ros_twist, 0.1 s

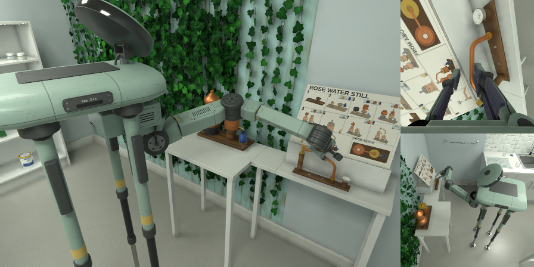R 856 -392 155, 75 20 -63, -66 21 -72, 30. Base. Camera -147 -845 724, 53 73 -44, 81 -59 -2

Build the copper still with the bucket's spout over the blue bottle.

twist: {linear: {x: 0.052, y: 0.011, z: -0.072}, angular: {x: 0.01, y: -0.04, z: -0.03}}
gripper: {position: 0.030}
cmd_vel: {linear: {x: 0.000, y: 0.000}, angular: {z: 0.00}}
